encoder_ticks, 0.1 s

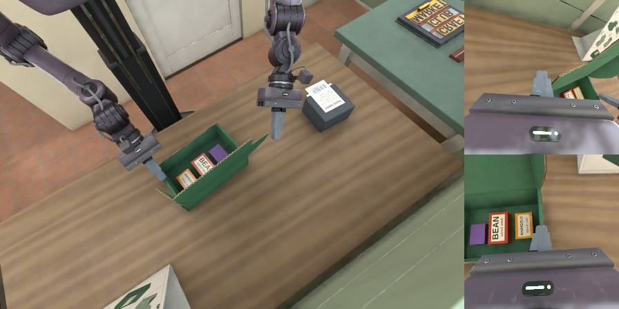R joints -24 2 -21 106 21 -42 -5, 439 -121 95, 64 4 -77, 5 -100 0, 0. L joints 66 60 -111 91 4 4 102, 572 203 171, 59 -56 -58, -38 -83 41, 0. Torso joints 901. Base. Camera 783 -28 732, -38 17 -91, 58 81 -9
1780,2075,1814,3258,2282,1572,1992,0,2802,2728,788,3081,2092,2097,3206,0,901,0,0,2048

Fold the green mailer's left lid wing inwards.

1779,2074,1819,3237,2269,1592,2003,0,2795,2731,792,3107,2098,2059,3211,0,901,0,0,2048
